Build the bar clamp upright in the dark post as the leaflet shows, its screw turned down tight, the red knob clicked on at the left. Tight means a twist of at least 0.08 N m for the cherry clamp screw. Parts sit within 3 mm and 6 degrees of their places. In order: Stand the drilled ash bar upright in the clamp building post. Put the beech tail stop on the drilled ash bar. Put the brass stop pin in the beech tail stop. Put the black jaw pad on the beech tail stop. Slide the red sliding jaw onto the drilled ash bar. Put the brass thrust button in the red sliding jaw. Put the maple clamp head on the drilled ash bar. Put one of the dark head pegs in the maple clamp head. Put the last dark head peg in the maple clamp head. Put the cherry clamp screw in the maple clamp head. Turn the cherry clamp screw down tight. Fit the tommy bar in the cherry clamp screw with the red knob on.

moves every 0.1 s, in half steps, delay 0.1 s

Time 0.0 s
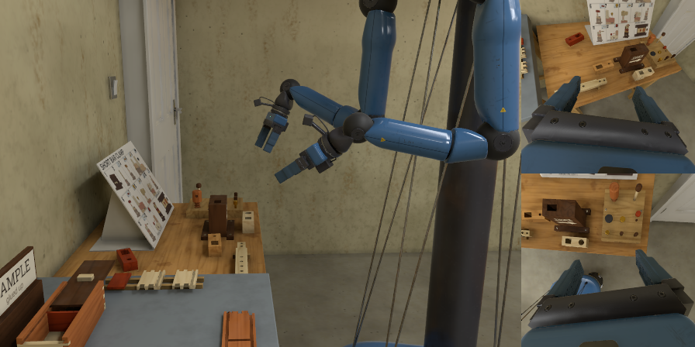C513 R501572666457590488471499596094e588542627 L517570555427558536544500590094e639541522

hold
R499498490500496500500 L493492495
R495496472500490502500 L483482486
R491490443498482502500 L467466469500500498500
R488486413498472504500 L447448453
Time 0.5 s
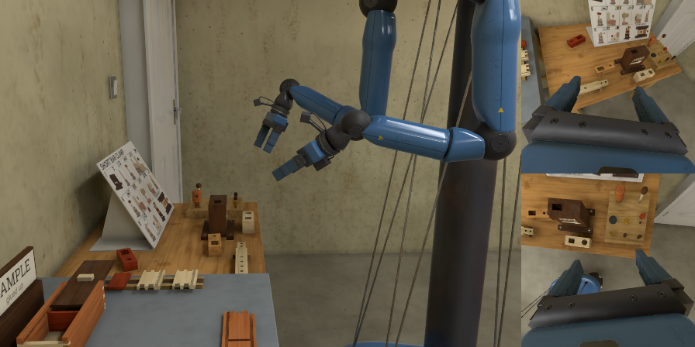C513 R500571661457589486466499594094e588542626 L515567553427559536544500590094e637541523

R484484391496464504500 L434436442498500496500
R483482379496460504500 L428432436
R482480377497460506500 L425428433498500496500
R482482377495460507500 L425426433
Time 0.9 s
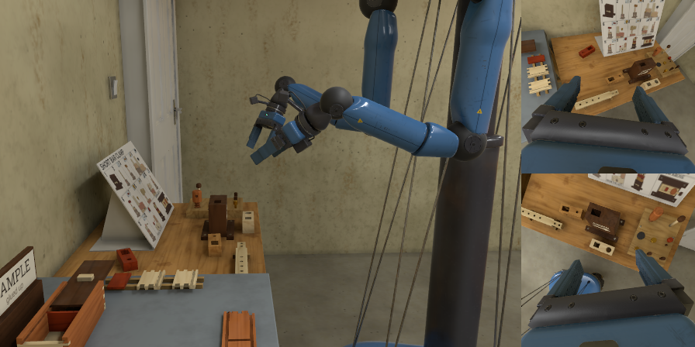C513 R497567634461587471439498579094e591542625 L498551538429561535544499590094e615541523

R484480375492458505500 L426424435498498498500
R484480375492458503500 L428426434498498496500
R484480377492458503500 L430430436498500496500
R484480377492458503500 L434434440
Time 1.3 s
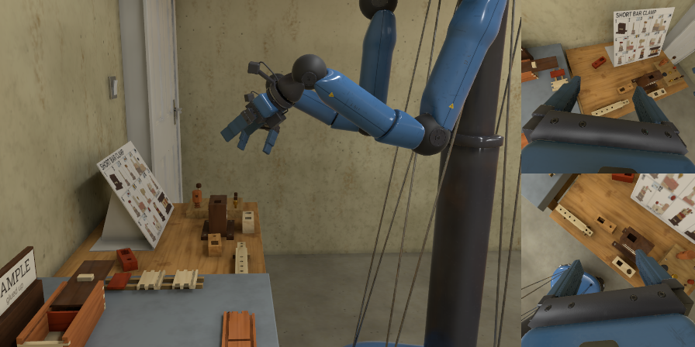C513 R494564610468585458419499559094e587542626 L484536525430563534543499590094e597537519

R484480377492458505500 L445446451498498498500
R486480377492458503460 L463462467
R488478377492460503500 L482478482
R489478379492460503500 L495492494500500500500
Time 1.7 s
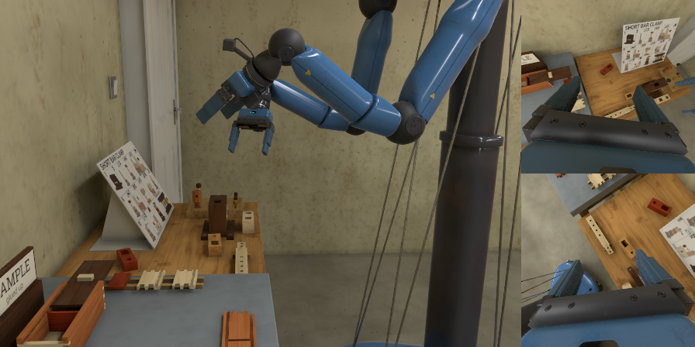C513 R490559579484582445404500528094e573540623 L473526515431564533543500590094e580529513

R487480385492460501500
R488480389494462501500
R490484411494470501500
R492488438496478500500
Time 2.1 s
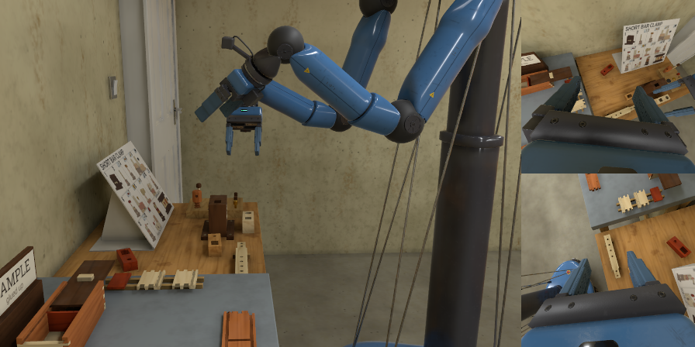C513 R488555555500579439400500500054e559536616 L473526515431564533543500590094e580529513

R495492468498488500500
R499496490
R502498500498500500500
hold
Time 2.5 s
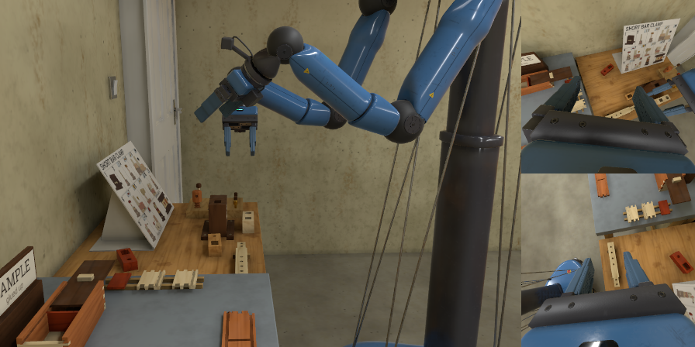C513 R487555551503579439400500495054e556535614 L473526515431564533543500590094e580529513

hold
R498502500 L500502498
R498510500e498508500 L500508498e500508500
R500518500e498520500 L500518500e498520500
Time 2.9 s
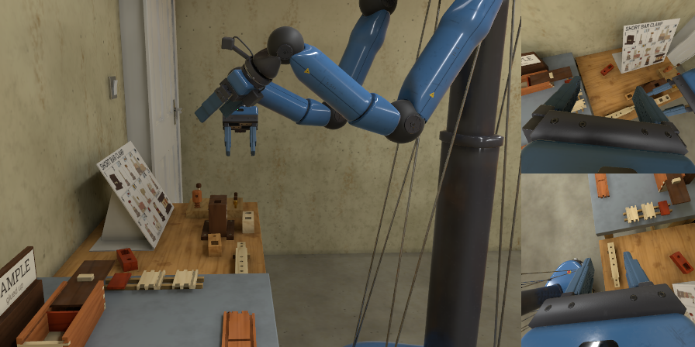C513 R487556551503579438400500495054e556535614 L473527515431564533543500590094e580530513

R500526500e500530500 L500526502e498528500
R500532500e500536500 L500534502e498536500
R500542500e500540500 L500542500e500540500
R500550500e502542502 L500550500e504544502
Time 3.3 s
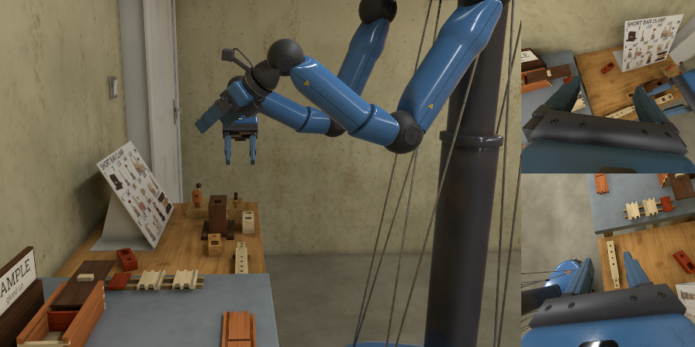C513 R487563551503579438400500495054e556543614 L473535515431564533543500590094e580537513

R500550500e502542502 L500550500e504542502
R502544500e502540500 L502542500e502542500
R502538500e500540500 L502536500e500540500
R500538502e500540500 L500538500e498540500
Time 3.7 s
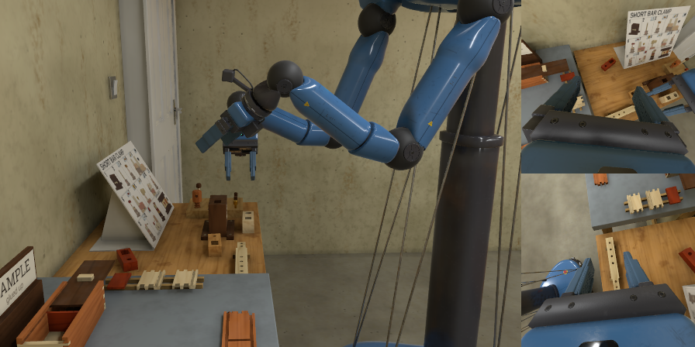C513 R487574551503579438400500495054e557552614 L473545515431564533543500590094e581547513

R500540502e500540500 L500540500e500540500
R500538500e500540500 L500538500e500538500
R500540500e500540500 L500540500e500540500
R500538500e500540500 L500538500e498540500
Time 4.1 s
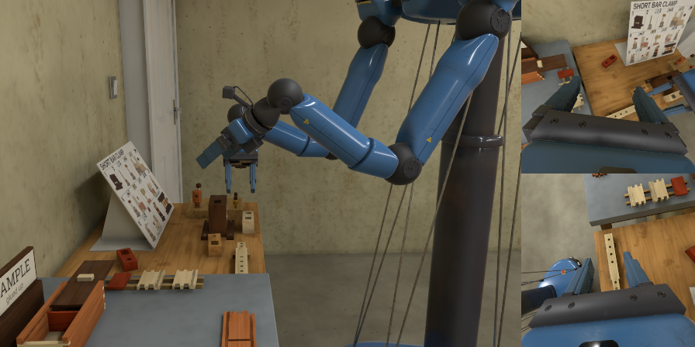C513 R487583551503579438400500495054e557561614 L473554515431564533543500590094e581556513

R502540500e500540500 L500540500e500540500
R502538500e500540500 L500538500e500540500
R500538500e498540500 L502538500e500540500
R500538500e498540500 L502538500e500540500
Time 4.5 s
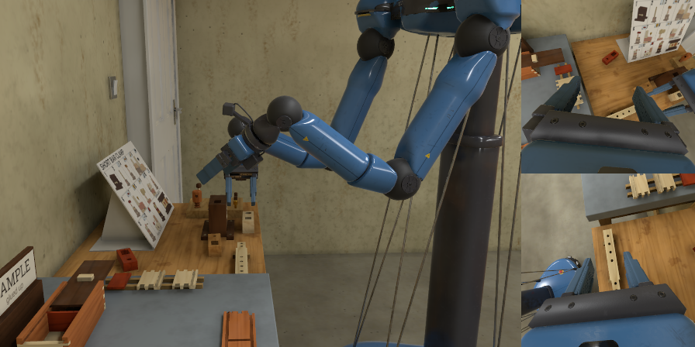C513 R487591551503579438400500495054e557570614 L473563515431564533543500590094e581564513

R500540500e500540500 L500542500e500540500
R500540500e500540500 L500538500e498540500
R500538500e500540500 L500538500e498540500
R500538500e500540500 L500538500e498540500
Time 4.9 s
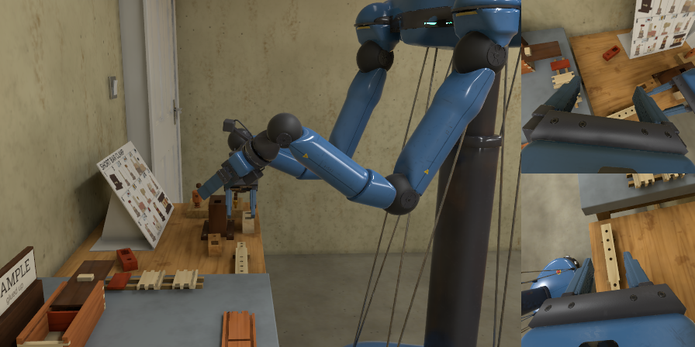C513 R487600551503579438400500495054e557579614 L473572515431564533543500590094e581573513

R500540500e500540500 L500540500e500540500
R500538500e500540500 L500538500e500540500
R502540500e500540500 L500540500e500540500
R502540500e500540500 L502540500e500540500
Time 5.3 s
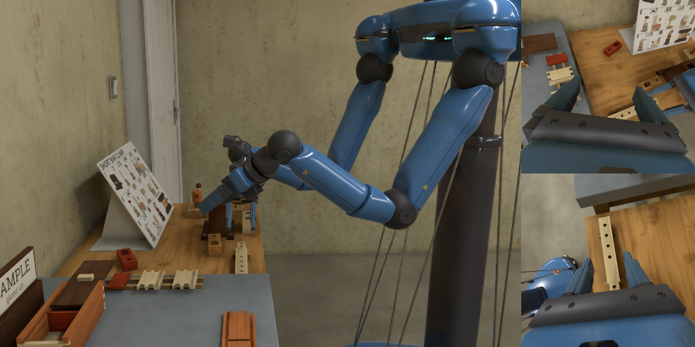C513 R487609551503579438400500495054e557588614 L473581515431564533543500590094e581582513

R500540500e500540500 L502540500e500540500
R500538500e498540500 L500536500e498540500
R500532500e498540498 L500532502e496538500
R500522500e496534498 L500524502e494534499
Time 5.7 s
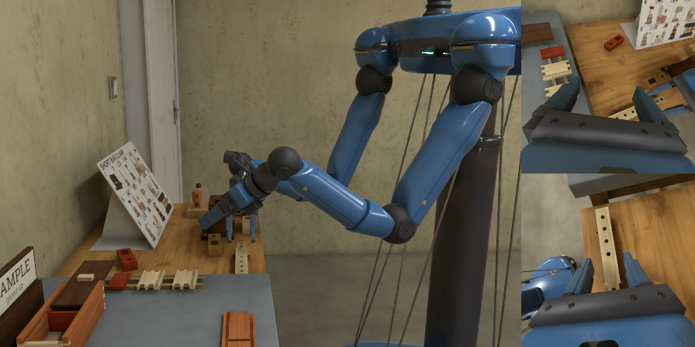C513 R487617551503579438400500495054e557595614 L473588515431564533543500590094e581589513

R500514502e498522498 L500514500e496520498
hold
hold
hold
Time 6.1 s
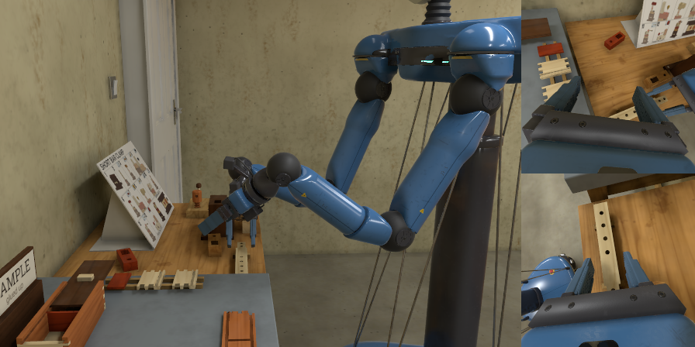C513 R487619551503579438400500495054e556600614 L473590515431564533543500590094e580594513

hold
hold
R500504498
R502510496
R501514494
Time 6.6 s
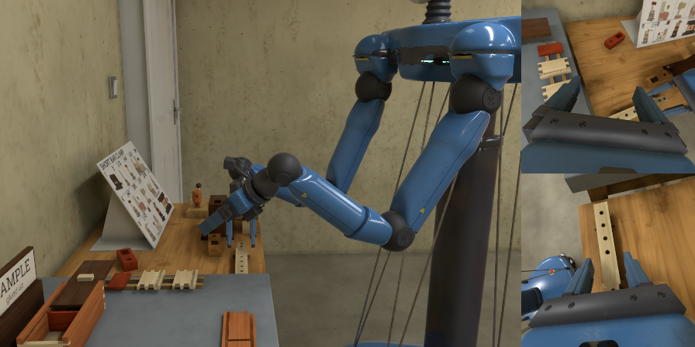C513 R487620551503579438400500495054e557600614 L473591515431564533543500590094e580594513

R501516494
R501518494
R501518494
R499518492
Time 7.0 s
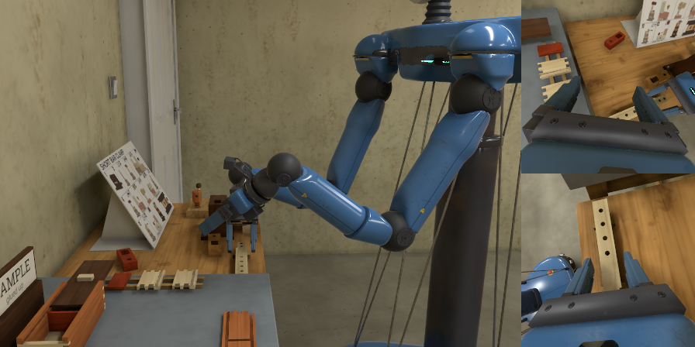C513 R487624550503579438400500495054e557600613 L473591515431564533543500590094e580594513

R499518494
R501514494
R502510496
R500506498
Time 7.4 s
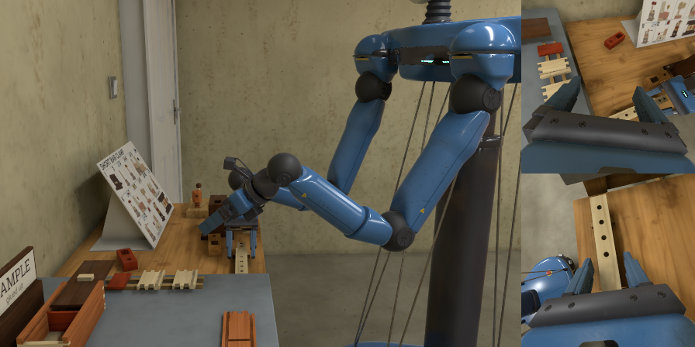C513 R487627548503579438400500495054e558600613 L473591515431564533543500590094e580594513

hold
hold
R500498500500500500464
hold
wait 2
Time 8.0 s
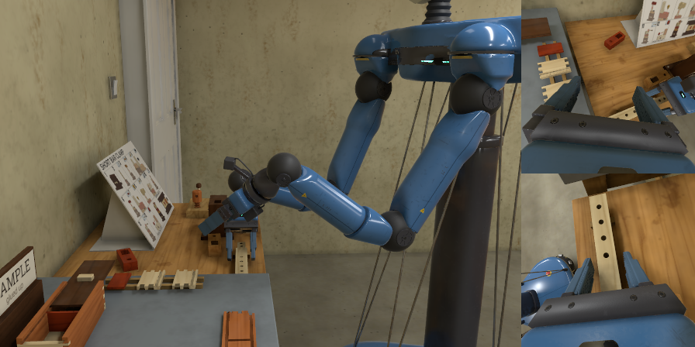C513 R487628548503579438400500495054e558600613 L473591515431564533543500590094e580594513

hold
hold
hold
hold
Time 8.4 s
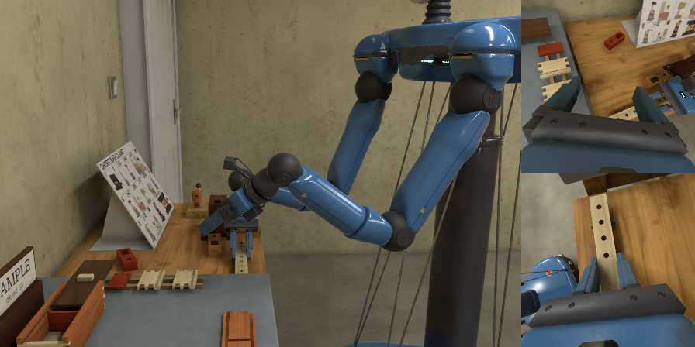C513 R487628548503579438400500495032e558600613 L473591515431564533543500590094e580594513

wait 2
R500490502
R498478504500498504500
R493460515499494514500
R488446527496488526500
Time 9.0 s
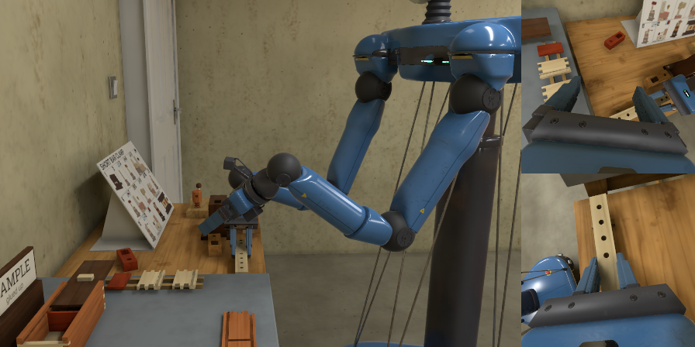C513 R487623549500579438400495493032e558600613 L473591515431564533543500590094e580594513

R484438542498482540500
R479432552501478552500
R477428558505476558500
R478428560511476557500
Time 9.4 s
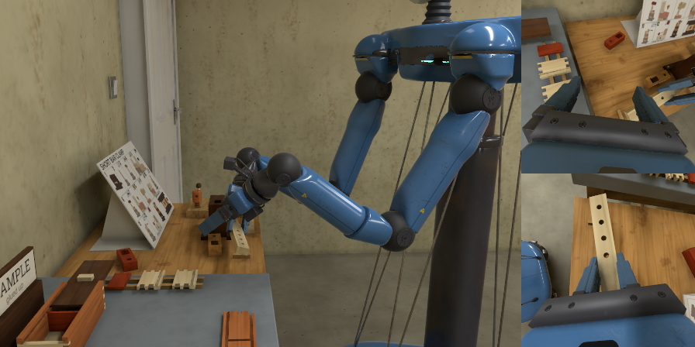C513 R482608561481576437411459477032e561602617 L473591515431564533543500590094e580594513

R476426561517478557500
R476424561521478556500
R478426560525478554500
R478428560531480553500
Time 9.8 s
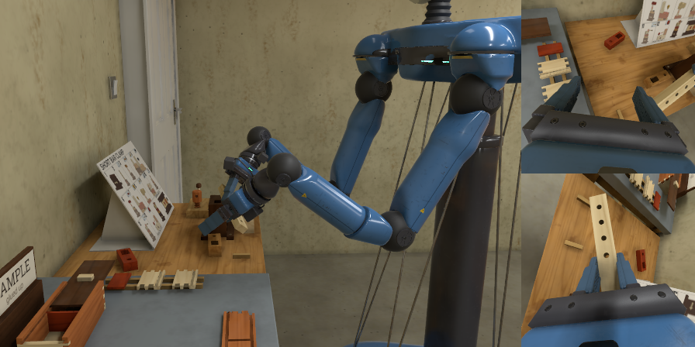C513 R478594572462573443437434458032e561602619 L473591515431564533543500590094e580594513

R478432560537482551500
R478434560541482546500
R478442560544484542500
R478450560548484540500
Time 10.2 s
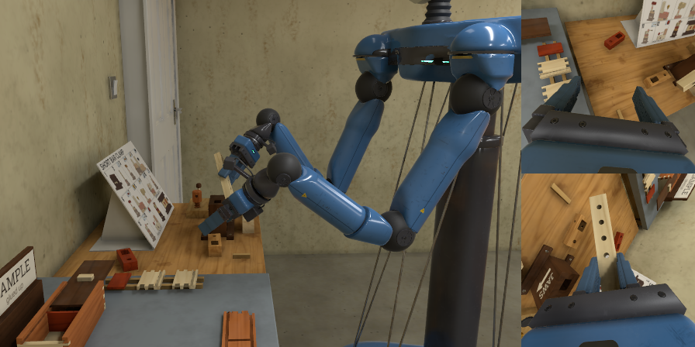C513 R472578588440569459474435428032e556600620 L473591515431564533543500590094e580594513

R480458562552484535500
R482466562553486533500
R482476560557488529500
R483486558558488523500
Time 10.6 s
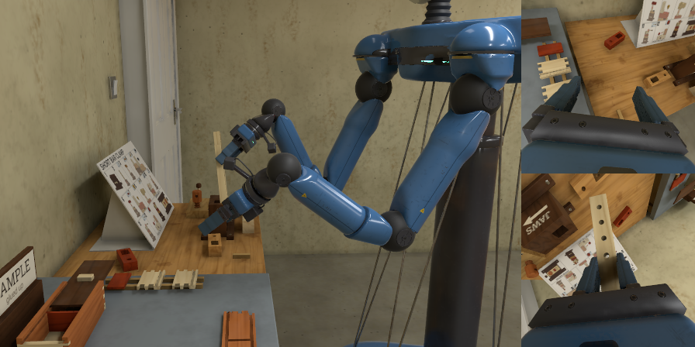C513 R468571600428565476495461408032e554599620 L473591515431564533543500590094e580594513

R485498552552490515500
R488510541541494512500
R492514527527496508500
R499512512514498503500
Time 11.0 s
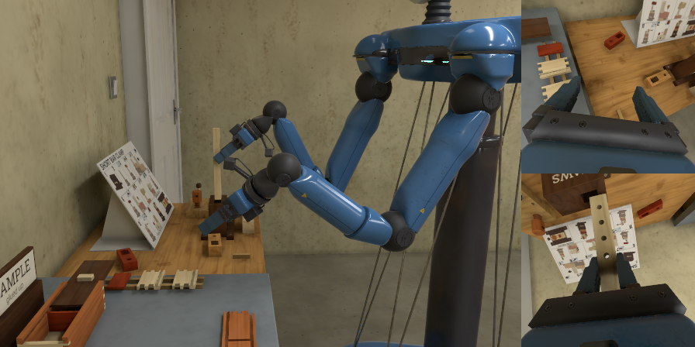C513 R465571610422562494504496400032e555600621 L473591515431564533543500590094e580594513

R500506504
R500502500
hold
hold
hold
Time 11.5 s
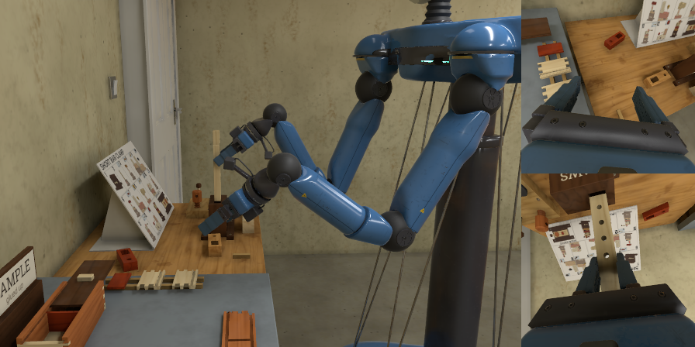C513 R465572611422562496505499400032e557601621 L473591515431564533543500590094e580594513

R500502500
R500506500502500502500
R500508502
R500510500
R500508500
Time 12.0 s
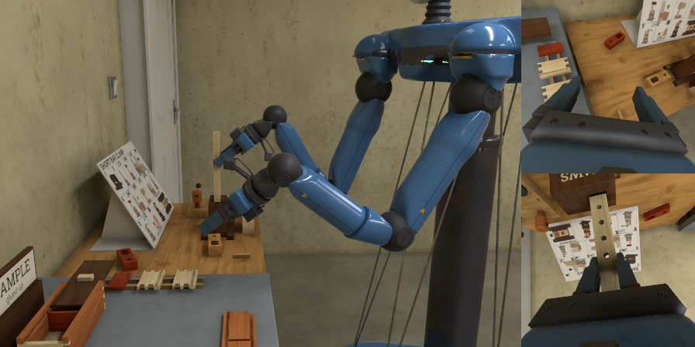C513 R465574611421561497505501400032e559601621 L473591515431564533543500590094e580594513

R500508500
R500510500
R500508500
hold
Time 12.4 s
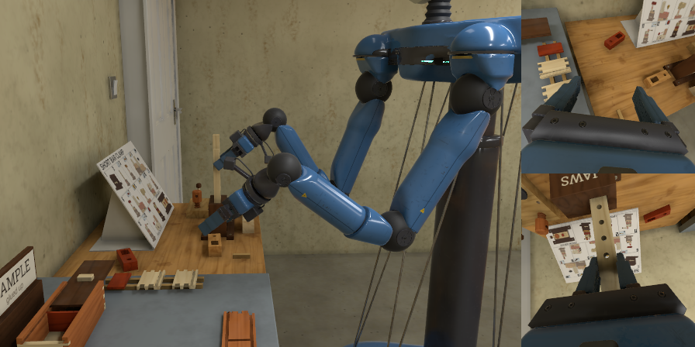C513 R465576611421562497505500400032e561602621 L473591515431564533543500590094e580594513

hold
hold
R500514500
R500532500
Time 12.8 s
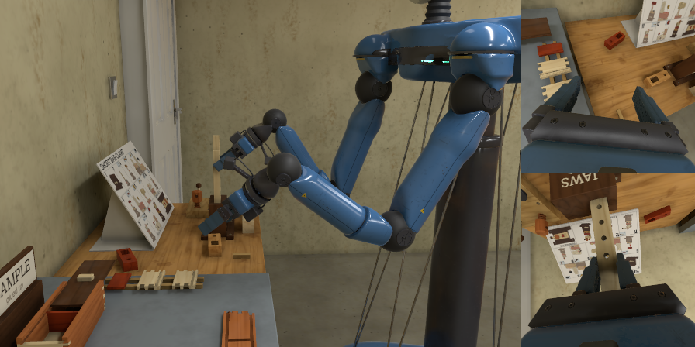C513 R465578611421562497505500400032e562602621 L473591515431564533543500590094e580594513

R502546502
R502554502
R500558500
R500556500
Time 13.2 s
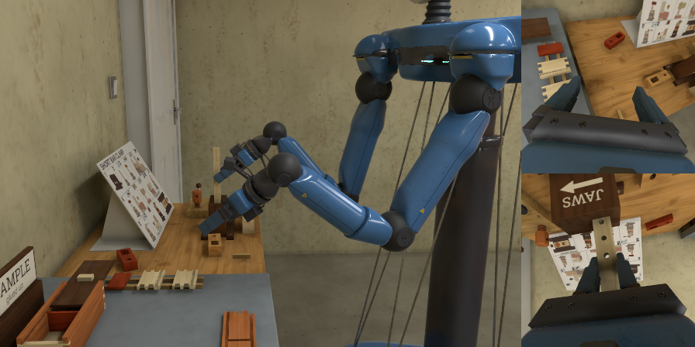C513 R465589611421562497505500400032e571605623 L473591515431564533543500590094e580594513

R502548500
R502538500
R500526500
R500514500
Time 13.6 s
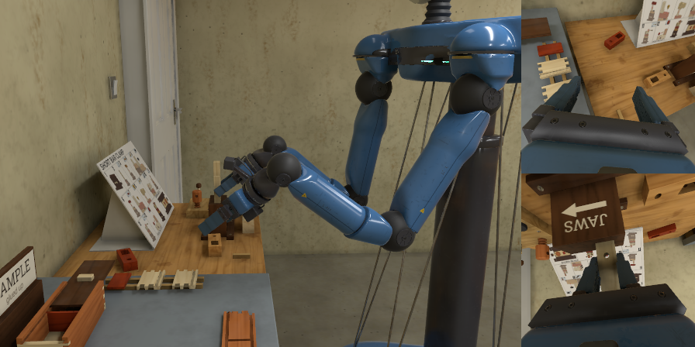C513 R465598611421561497505501400032e577606624 L473591515431564533543500590094e580594513

hold
hold
hold
R500502500500500500514 L498508516500508500500
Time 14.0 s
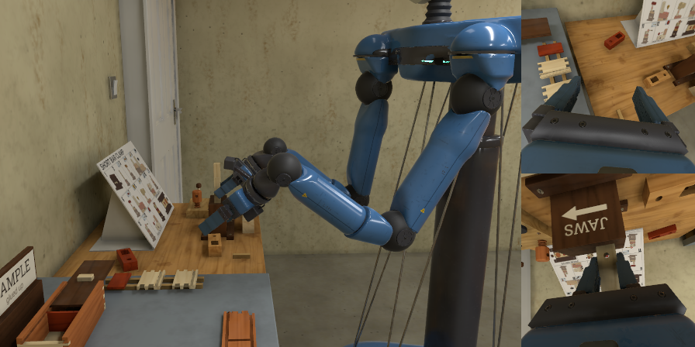C513 R465599611421561497505500400032e578606624 L473591515431564533543500590094e580594513

R500500500 L495518535500520500500
L492532561500534500500
R500498500 L490544583500546500500
R504496500 L489552597500554500500
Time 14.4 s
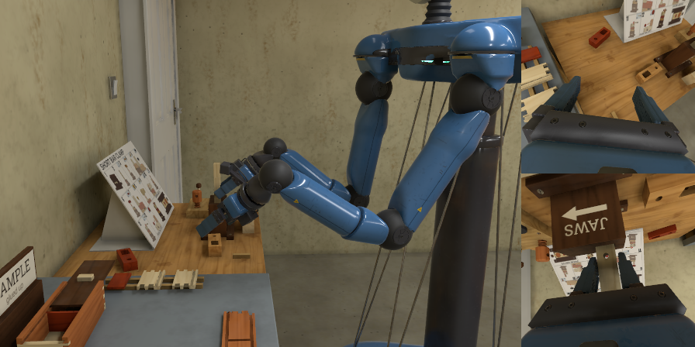C513 R465599611421561497505500400046e578606624 L471598528441564549564500577094e577592514

R512490501 L490554603500558500466
R527480506 L492554605500558500500
R539472512500502500500 L491554601500558500500
R543472530500506500500 L493550593500554500500
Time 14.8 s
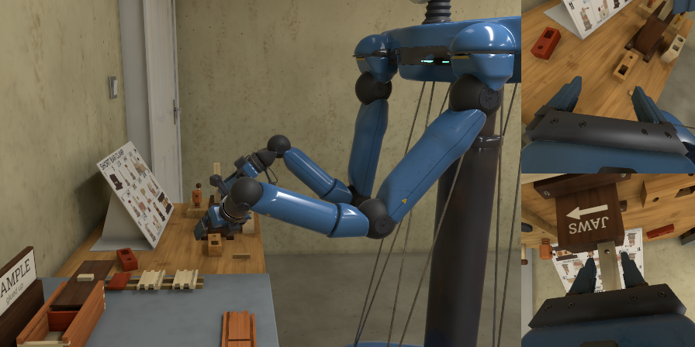C513 R469595612421561497504500400046e579606624 L469609548464564568588500547083e570587517

R541478548500508498500 L494544583500548500500
R527486574500512498500 L496534563500538502500
R513496599500518498500 L496522543500526502500
R498500611500522498500 L498512520498512500500
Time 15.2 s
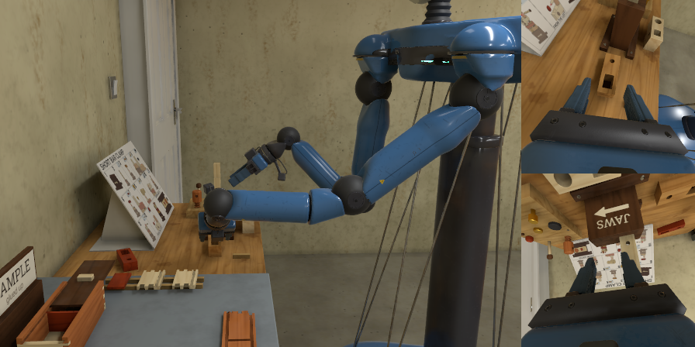C513 R476591625421562503497500400046e584606625 L468618564488564576599500515060e556574522

R485498614502524498500 L499504506
R472498613500524498500 L500502500500500500500
R466498612500524498500
R466498612500524498500
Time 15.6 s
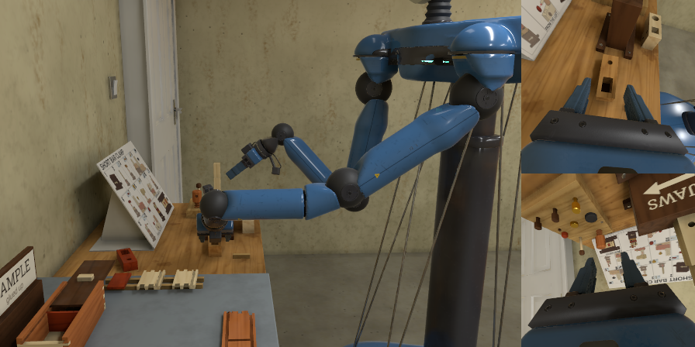C513 R471591653424563517477500403046e575606629 L468619566491564576599500512060e552570523

R468496613500524498500
R478496609500522498500
R489494601502520500500
R497496579502516500500
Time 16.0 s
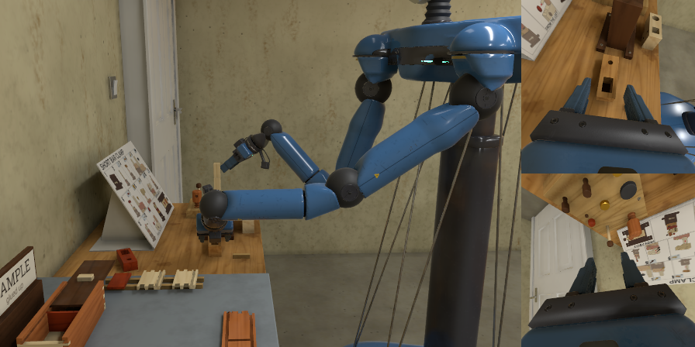C513 R467591677429564529462500408046e566603636 L467619566491564576599500512060e552570523

R501496552500512500500
R501496528
hold
R500500500
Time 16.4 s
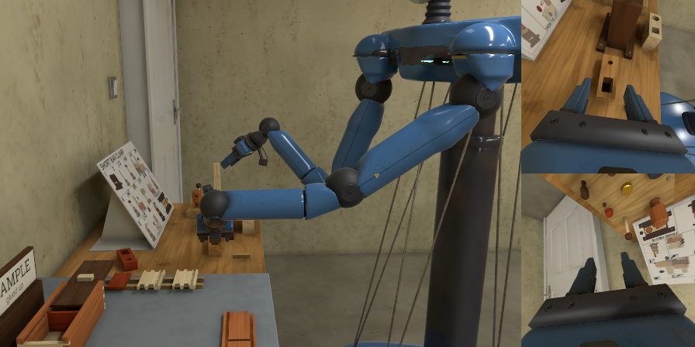C513 R467590685431564533457500410046e564602638 L468619566491564576599500512060e552570523

hold
hold
L500502502
L500506504
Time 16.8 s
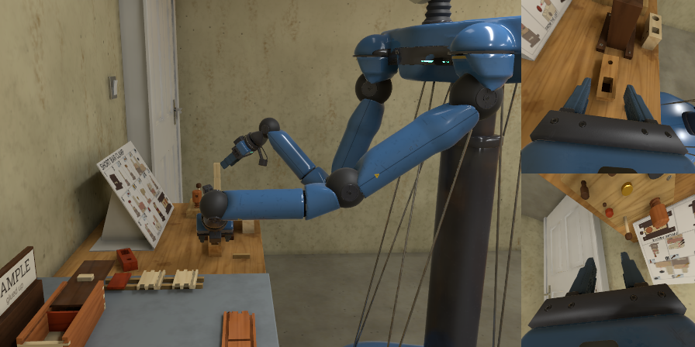C513 R467590685431564533457500410046e564602638 L468619566491564576599500512060e552570523

L501510506
L499512508
L499514510
L499514510
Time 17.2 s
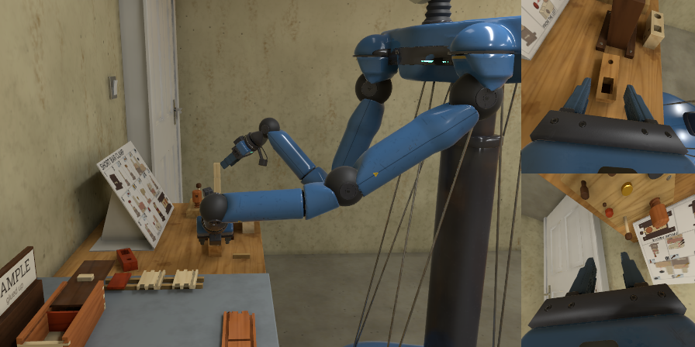C513 R467590684431564533457500410046e564602638 L467622568491564576599500512060e551569524

L499516510
L499516508
L501512508
L499508506
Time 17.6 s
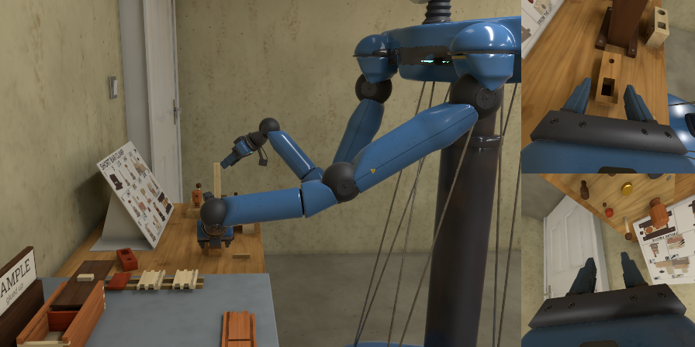C513 R467590684431564533457500410046e564602638 L467625570491564576599500512060e550567525

L500506502
L500502500
hold
L500498500500500500464
